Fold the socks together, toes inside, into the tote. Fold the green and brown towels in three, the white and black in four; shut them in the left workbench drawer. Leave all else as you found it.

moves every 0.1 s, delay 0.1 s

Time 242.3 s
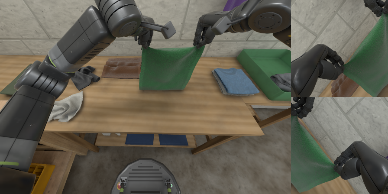C554 R551554352500594534462468587000t516535623i521550626m504550627r488547622l472549609e622541272 L500556352500594534462531413000t517456622i521440626m504444625r487449622l472447609e424558306 E500546

R499519477493500500500 L499519478493500500500
R499520477492500500500 L500520478492500500500
R499519478491500500500e505499492 L500519478492500500500
R499519478491500499500e504501494 L499520478492500500500
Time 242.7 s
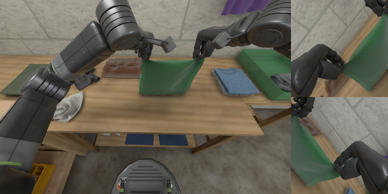C554 R551562343500597525463477590000t516535623i521550626m504550627r488547622l472549609e625543269 L500564343500597525463523410000t517456622i521440626m504444625r487449622l472447609e423563305 E500546

R499519478492500499500e504503494 L499519478492500500500
R499520478492500500500e504505493 L499520478491500500500e495505498
R499520478492500500500 L500519479491500500500e492497498
R499520477491500500500 L499519479492500500500e489493498
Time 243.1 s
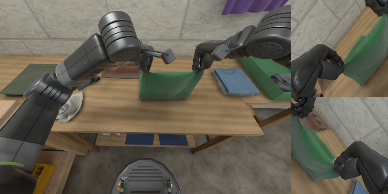C554 R551570334500599514462487592000t516535624i521550626m504550627r488547622l472549609e626544266 L500572334500599514463513408000t517456622i521440626m504444625r487449622l472447609e423567305 E500546

R499520477491500500500t505538480 L499519479492500500500e490495498
R499520478491500500500 L499520479492500500500e492500498
R500520479492500500500 L499519480491500500500e494501498
R500521478492500499500 L499520480491500500500e493500498
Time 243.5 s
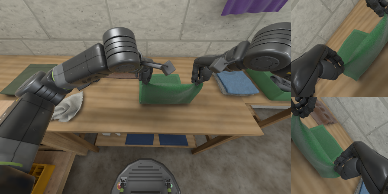C553 R551579326500600503463497593000t516535624i521550626m504550627r488547622l472549609e628546264 L500580327499600503463503407000t517457622i521441626m504444625r487449622l472447609e419565304 E500546

R499521478491500499500 L499519480491500499500e494502498
R499521479491500500500 L499520480491500499500
R499521480490500500500 L499520481490500500500t500486494
R500522480490500500500 L499520482490500500500
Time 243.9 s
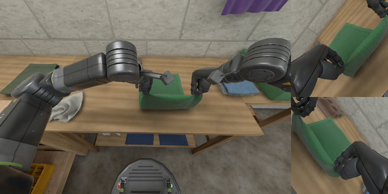C554 R551587317500600491463508592000t516535624i521550626m504549627r488547622l472549609e629548262 L500588319500600492463492408000t517457622i521441626m504445625r487449622l472447609e417566303 E500546

R499521481490499500500 L499519482490500500500
R499518484491500500500 L499516485491500500500
R499512489494500500500 L499511489494500500500
R499506494497500499500 L499505495497500500500
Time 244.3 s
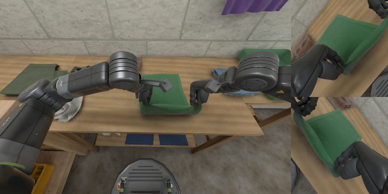C554 R551595310500598479462520590000t516535624i521550626m504549627r488547622l472549609e630550260 L500596312500598479463480409000t517457623i521441626m504445625r487449622l472447609e417572302 E500546

R499502497 L499501497
L499499499
R499499499500500500500
hold
R499498502499500500500 L498498502499500500500
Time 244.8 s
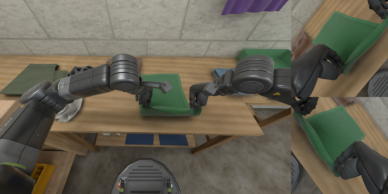C554 R551597308500597476462522590000t516535624i521550625m504549627r488547622l472549609e629550261 L500597310500597476463477410000t517457623i521441626m504445625r487449622l472447609e417573301 E500546

R498496507498500500500 L497496506498500500500
R496494514496500500500 L495494513496500499500
R494493519494500500500 L493494518494500499500
R493494522493500500500 L492495522493500500500
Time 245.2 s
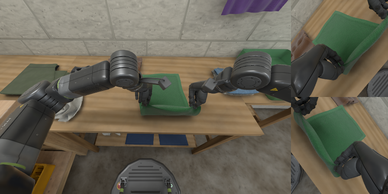C554 R550596311500596473462525589000t516535624i521550625m504549627r488547622l472549609e628550263 L500596313500596473463475411000t517457623i521441626m504445625r487449622l472447609e416572301 E500546

R494495523493500500500 L493495522493500500500
R496497523493500500500 L495496521493500499500
R497498522493500500500e486496520 L497497521493500499500
R497500522493500500500 L498500521493500500500
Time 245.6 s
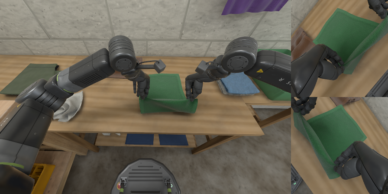C554 R549595319500593464462533586000t516535624i521550625m504549627r488547622l472549609e623550272 L497595321500593464463467413000t517457623i521441626m504445625r487449622l472447609e416571301 E500546

R498501522494500500500 L498502521494500500500
R499505521494500500500 L498505520494500500500
R499508521494500500500 L499508519494500500500
R499511521494500499500 L499511519494500500500
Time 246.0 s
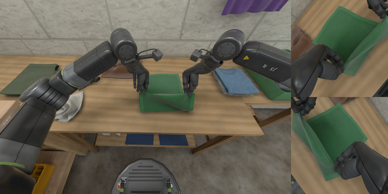C554 R548596328500590456462541583000t516535624i521550625m504549626r488547622l472549609e618549279 L497596329500590456462459417000t517457623i521441625m504445624r487449622l472447609e419570302 E500546

R499512521494500499500 L499513519495499500500
R499514520495500499500 L499514518495499500500
R499514519495500500500 L499514518495500500500
R499514518495500500500 L499514517494500499500
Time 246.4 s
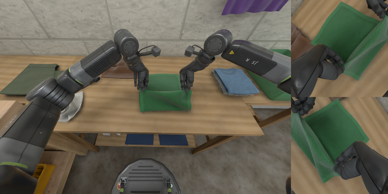C554 R548600336500586448462548579000t516535624i521550625m504549626r488547622l472549609e612552285 L497600336500586449463452420000t517457623i521441625m504445624r487449622l472447609e422571303 E500546

R499514517494500500500 L499514516494500499500
R499515517494500500500 L499515515494500500500
R499516516494500500500 L499516515494500500500
R499517515494500500500 L499517514494500500500
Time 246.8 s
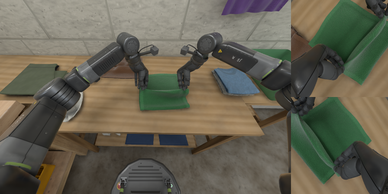C554 R548606343500581442462554575000t516534624i521550625m504549626r488547622l472549609e606554290 L497606342500581441462446425000t517457623i521441625m504445624r487449622l472447609e427572304 E500546

R499517514494500499500 L499518513494500500500
R499515512495500499500 L499516511495500500500
R499512509496500500500 L499512508496500500500
R500508505 L499507505
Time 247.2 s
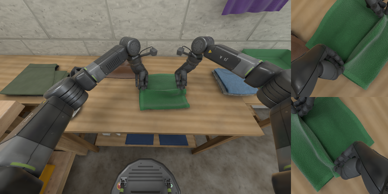C554 R548613348500576435462560570000t516534624i521549625m504549626r488547622l472549609e598558296 L497613347500576435463440430000t517457623i521441625m504445624r487449622l472447609e434573305 E500546

R500503502499500500500
hold
hold
hold
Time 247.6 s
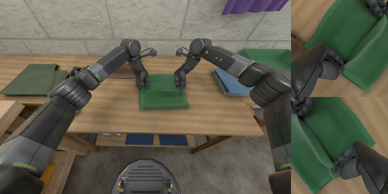C554 R548615350500574433462562569000t516534624i521549625m504549626r488547622l472549609e595559297 L497615349500575433462438431000t517457623i521441625m504445624r487449622l472447609e436573305 E500546

hold
hold
R499498499
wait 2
R499498501t504535483i497480490m501489494r500502500l500501500 L499499500t500488495i500510497m500503499r500498500l500498500
R499498502t502519493i499495497m500502498r499511501l499507501 L499499502t499500499i500502499m500496500r500491500l499494500
R499497503t500498500i500513500m500516501r500515500l499518501 L499498503t498513501i500493500m500488501r500487500l500485500
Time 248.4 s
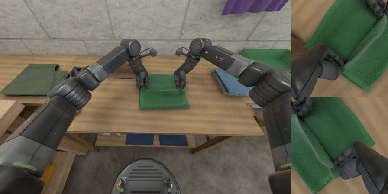C554 R548615350500575433462562569000t516535624i522550625m503548626r488548622l472550609e595559297 L497615349500575433463438431000t517458623i521441625m504445624r487448622l472446609e436573305 E500546

R499497502501500500500t499488501i499518500m501520500r500517500l500521500 L500497503501500500500t498518502i500489500m500486501r500484500l499485500
R500497502t500484501i499519499m501518499r501510499l501514499 L499497502t498518502i500488500m500488501l501488500
R500498502t500488501i500512500m501510499r500509500l501506499 L499498502t499510501i500494500l501494500
R500498502501500499500t500496500i500504500m500504500l501503499 L499499502t500503500r500497500
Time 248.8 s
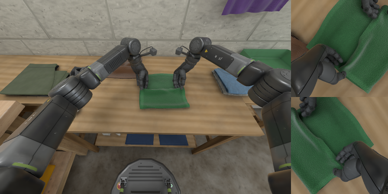C554 R548615352500575434462561569028t515525624i521569625m504567625r488565622l472570610e594558298 L497615351500575434463439430029t515475625i521431625m504432625r487432622l472430610e437572306 E500546

R499498503i500499500r500504500 L500499503501500500500m500497500r500498500
R499498503501500500500t500501500l500501500 L499499503r500498500
R499498503501500500500i500499500r500502500 L499498502501499500500r500498500
R499498502 L499498502r500498500
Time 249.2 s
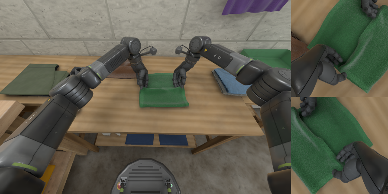C554 R548614353500576435462561570031t515524624i521570625m504569625r488569622l472572609e593558298 L497614352500576435463439430031t515476624i521430625m504430625r488431621l473429610e438571306 E500546

R499498502501500500500r500501500 L499498502
Lm500499501
hold
hold
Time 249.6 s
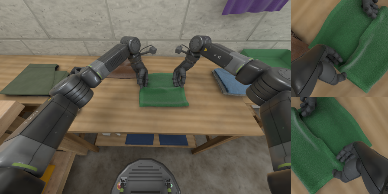C554 R548614354500576435462560571031t515524624i521570625m504569625r488570622l472572609e593558298 L497614353501576435463440429031t515476624i521430625m504429625r488429621l473429610e439571306 E500546

R499492501503500500500 L500492502504500500500
R499484504507500500500 L500485506507500500500m501500500
R499476508511500500500 L499477510511501500500m500501500r500501500
R499475511513500499500r500499500 L499475512513501500500e491486502
R499479513514500500500 L499479514515501500500
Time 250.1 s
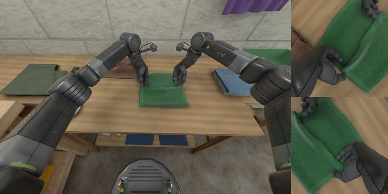C554 R548610356500581441462554575031t515524624i521570625m504569625r488570622l472572609e595556297 L497610355500581441463445425031t515476624i521430625m504429626r488429621l473429610e437569306 E500546

R498487515515500500500 L500486516516500500500
R498494518516500500500 L502493519516500500500
R497497522517500500500 L503497522517500499500
R497499525517500500500e501499499 L504499524517500499500
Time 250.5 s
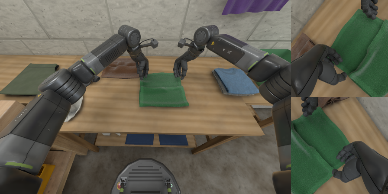C554 R548604363501591458462539584031t515524624i521569625m504569625r488569622l472572609e598553296 L497604363500591459463462416031t515476624i521430625m504430626r488430621l473429610e434565307 E500546

R497500525517500501500 L504500525517500500500
R497500524517500501500 L505500524517500500500
R497502522518501501500 L505501521518500500500
R497503517518501500500 L504503515518499500500
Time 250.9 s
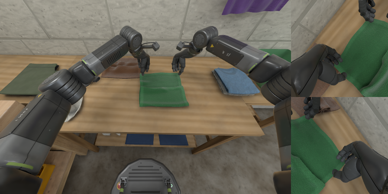C554 R547605373500598479462519590031t515524624i521569625m504569625r488569622l472572609e599553295 L499605373500598480462482409031t515476624i521430625m504430626r488430621l473429610e434566306 E500546

R497504511517500500500 L502505510517499500500
R498510505512500500500 L501511504512500499500
R499517501 L500517501
R499519499 L499519500
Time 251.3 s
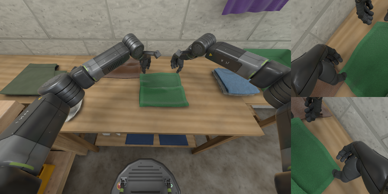C554 R546607380500600500462499593031t515524624i521569625m504569625r488569622l472572609e602556293 L501607379500600501463501407031t515476624i521430625m504430626r488430621l473429610e431570305 E500546

R499517499 L499516500
R499509499 L499510499
hold
hold
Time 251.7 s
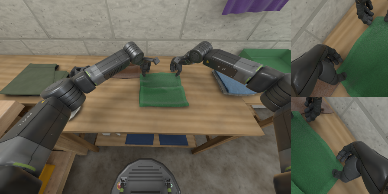C554 R546614380500600501463499593031t515524624i521569625m504569625r488569622l472572609e601559293 L501614379501600502462502407031t515476624i521430625m504430626r488430621l473429610e431573304 E500546

hold
hold
R499502500 L499502499
R499506500 L499506500
R499508501500499500500 L499508500
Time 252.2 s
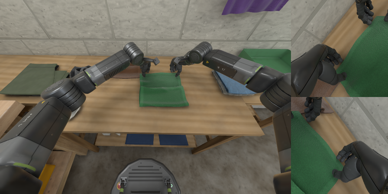C554 R546614380500600501463498593031t515524624i521569625m504569625r488569622l472572609e601559293 L501614379501600502462502407031t515476624i521430625m504430626r488430621l473429610e431573304 E500546

R500507501 L500508500500499501500e503500500
R500504501 L500504500
hold
L499499499
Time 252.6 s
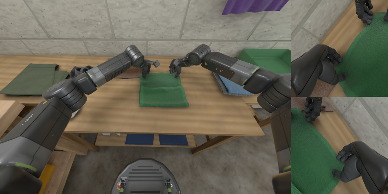C554 R546618381499600501462499592031t515524624i521569625m504569625r488569622l472572609e601561293 L501618380500600502463502407031t515476624i521430625m504430626r488430621l473429610e432574304 E500546

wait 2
R499499499
R499500499 L499500499
R499502499 L499501499
R499502499 L499502499
R499503499 L499503499
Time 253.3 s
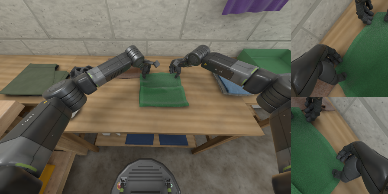C554 R546618381499600501462498592031t515524624i521569625m504569625r488569622l472572609e600561293 L501618380500600502463502407031t515476624i521430625m504430626r488430621l473429610e432574304 E500546

L499503499m500501500
Li500501500
Rt500501500
hold
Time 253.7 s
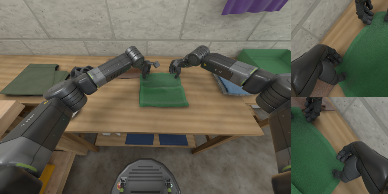C554 R546618381499600502462498592030t515524624i521569625m504569625r488569622l472572609e600561294 L501618380500600502463502407030t515476624i521431625m504431625r488430621l473429610e432574305 E500546

hold
R500502498t500505500i500495500m500495500r500495500l500495500 Lt500495500i500505500m500505500r500504500l500505500
hold
Ri500495500r500495500l500495500 Lt500495500i500505500m500505500r500505500l500505500
Rt500505500i500495500m500495500r500495500l500495500 Lt500495500i500505500m500505500r500505500l500506500
Ri500495500m500495500r500495500l500495500 L498502498t500495500i500505500m500505500l500506500
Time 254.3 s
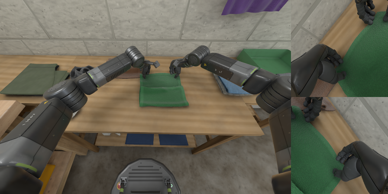C554 R546618381499600502462498592023t515527624i521565626m504565625r488564622l472566609e600561294 L501618380500600502463502407022t515472625i521435625m504436625r488435621l472434610e432574305 E500546

Rt500505500i500494500m500495500r500495500l500494500 Lt500495500i500506500m500505500r500505500l500506500
Rt500505500i500494500m500495500r500495500l501494500 Lt500494500i500506500m500506500r500505500l500506500
Rt500506500i500493500m500495500r500495500l501494500 L498503499t500494500i500506500m500506500l500506500
Rt500506500i500492499m500495500r500495500l500494500 Lt500494500i500507500m500506500r500505500l500506499
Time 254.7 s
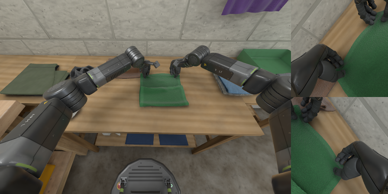C554 R546618381499600502462498592014t515531625i521560626m504559625r488558622l472559609e600561294 L501618380500600502463502407011t515467625i521440626m504441626r488441621l472442610e432575305 E500546

Rt500506500i500491499m500495500r500495500l500495500 L498503499t500494499i500508499m500507499r500505500l500506499
Rt500507500i500491499m500494500r500495500l500495500 Lt500493499i500508499m500507499r500505500l500506500
Rt501508500i499492499m500494500r500495500l500494500 Lt500493499i499508498m500507499r500505500
Rt501509499i499493498m500494500r500494500 Lt500498499i499508498m500502499r500505500l501503500
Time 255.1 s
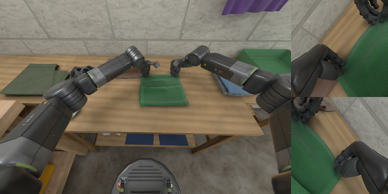C554 R546618381499600502462498592004t514535626i522554627m504553626r488552622l472553609e600561294 L501618380501600502463502407004t515464625i522446626m504445627r488446622l472449609e432575305 E500546

Rt501506498i499495498 L497503499t501486496i499509497m500506497r500506500
Rt502517495i499490497m501496498 L497503499t502475490i498514494m501509495
Rt503528489i498485494m501493496 Lt504467486i498518492m501512495
Rt504536485i498481492m501492495 Lm501511495
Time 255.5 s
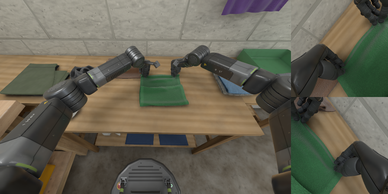C554 R546618381499600502462498592000t514537626i521551626m504550626r488547622l472549609e600561294 L501618380501600502463502407002t515463625i521447626m504446626r487452622l473451609e432574305 E500546

Rt504534485
Lt504469486
R502503498
L496503498
R502503497
R503503497 L496503497
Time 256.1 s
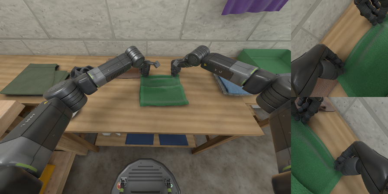C554 R546618381499600502462498592000t514539625i520551626m504551626r488547622l472549609e600561294 L501618380501600502463502407001t515462625i520447626m504446627r488453622l473451609e432574304 E500546

R503503497500500499500
R503503497
L496503498
R503503497 L496503497
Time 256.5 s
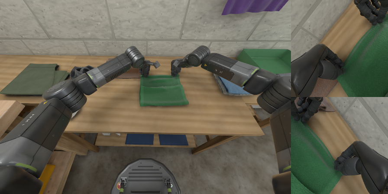C554 R546618380499600502462497592000t514539625i520552626m504551626r488547622l472549609e601561293 L501618379501600503463503407001t515462625i520447626m504446627r488453622l473451609e432575304 E500546

R503504497
L495503497
R503504497
hold
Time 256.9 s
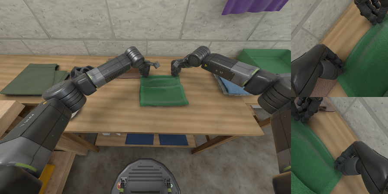C554 R546618380499600502462497592000t514539625i520552626m504551626r488547622l472549609e601561293 L501618379501600503463503407001t515462625i520447626m504446627r488453622l473451609e431575304 E500546

R504504496 L495504498
hold
L495503497
hold
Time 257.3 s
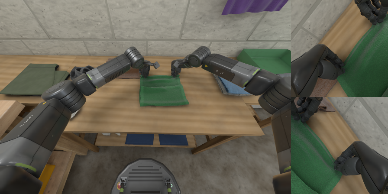C554 R546618380499600503462497592000t514539625i520552626m504551626r488547622l472549609e602561293 L501618379501600503463503407001t515462625i520446626m504446627r488453622l473451609e431575304 E500546

hold
hold
R503499496500500499500 L496499498500500501500
R503494494501501499500 L496494497501500501500
R503488492502501498500 L496488495502500501500
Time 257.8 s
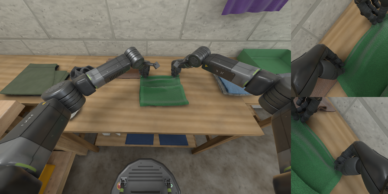C554 R546618379499600503461497592000t514539625i520552626m504551626r488547622l472549609e602561292 L501618378501600502463503407001t515462625i520446626m504446627r488453622l473451609e430575304 E500546

R503483491504501498500 L496482494504499501500
R502480489505500498500 L496480492505499501500
R502481488505500499500 L497481491505500501500
R503482487506500499500 L497483490506500501500
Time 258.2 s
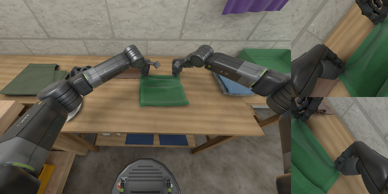C554 R546613376500600507462494592000t514539625i520552626m504551626r488547622l472549609e606559290 L501613376500600507463506407000t514462625i520446626m504446627r488453622l473451609e427574303 E500546

R503484486507501499500 L496484488507500501500
R502485484508501499500 L496485486508499500500
R502486483509500499500 L496485484509499500500
R502486482509500500500 L496486482509499501500
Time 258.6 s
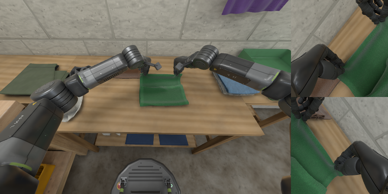C554 R546607371501599515462486592000t514539625i520552626m504551626r488547622l472549609e611558286 L501607372500599515463514408000t514462625i520446627m504446627r488453622l473451609e423574303 E500546

R503487481509500500500 L497487481509500501500
R503488479508500500500 L497489479508500501500e487500495
R503490479508500499500 L497490478508500500500e488500495
R503492482507500499500 L496492481507500501500
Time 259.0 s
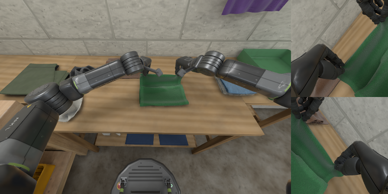C554 R546602365500596527462475589000t514539625i520552626m504551626r488547622l472549609e616558280 L501602365500596527463525411000t514461625i520446627m504446627r488453622l473451609e419575301 E500546

R502495486505501499500 L496494486505499500500
R502497492 L496497493
L496498497501499500500
hold
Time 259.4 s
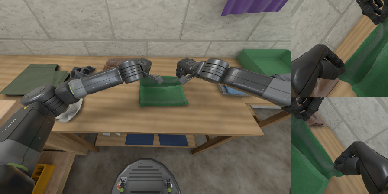C554 R546600360500594533462469587000t514540625i520552626m504551626r488547622l472549609e619559276 L501600360500594533463531412000t514461625i520446627m504446627r488453622l473451609e416576300 E500546

hold
L496499500500500501500m501511494
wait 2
R503499496501500499500 L497499496501499501500
R503499491502500499500 L497500491502499501500
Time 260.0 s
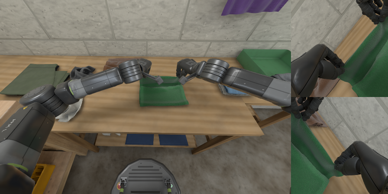C554 R546600360500594533462469587000t514540625i520552626m504551626r488547622l472549609e620559276 L501600360500594533463531413000t515461625i520446627m504446627r488453622l473451609e416575300 E500546

R504500484503500499500 L497501484503500501500
R504502480504500500500 L496502480503500500500
R504503479504501500500 L496503479504499500500
R503504480504501500500 L496505480504499501500
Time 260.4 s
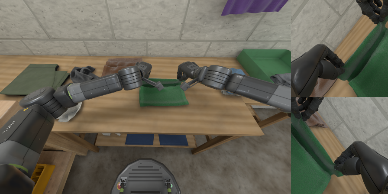C554 R546601354500593537462466586000t514540625i520552626m504551626r488547622l472549609e622560273 L501601354500593537462534414000t515461625i520446627m504446627r488453622l473451609e415577299 E500546

R503505481504501499500 L496506481504499501500
R503506482504500499500 L496506482503499501500e495505496
R503507483503500499500 L496508482503499501500
R503508484503500499500 L497509484503500501500
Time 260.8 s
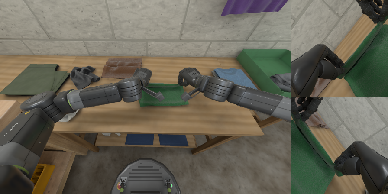C554 R546603347499591542462461584000t514540625i521552626m504551626r488547622l472549609e625562268 L501603347500591541463538415000t515461625i520446627m504446627r488453622l473451609e413581297 E500546

R503508487 L497509487
R502508490502501499500e502514491 L496507490502499500500
R500507492e499530488 L496506492
R501507493502500499500e496547481 L496507493
